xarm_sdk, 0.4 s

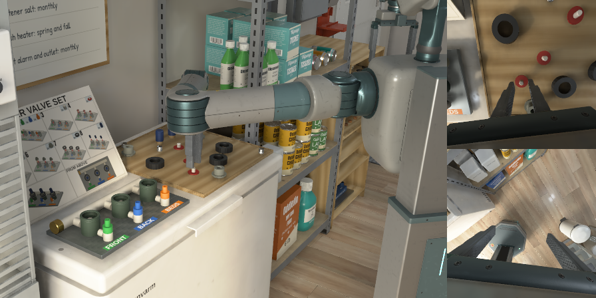R 504 -140 1162, 0 0 -100, 0 -100 0, 128. L 324 584 898, -1 0 -100, 77 -64 0, 34. Base. Camera -1382 915 1691, 89 -22 -40, -23 -97 4
right.set_servo_cartesian([503.6, -140.0, 1161.9, 179.9, 0.1, -0.1])
right.set_gripper_position(850)
left.set_servo_cartesian([324.0, 584.3, 897.7, -179.8, 0.2, 50.1])
left.set_gripper_position(227)
base.move(0.0, 0.0, 0.0)

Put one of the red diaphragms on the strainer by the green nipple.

right.set_servo_cartesian([503.4, -140.1, 1161.9, 180.0, 0.2, -0.1])
left.set_servo_cartesian([323.9, 584.6, 882.6, -179.9, 0.1, 50.1])
base.move(0.1, -0.1, 0.0)
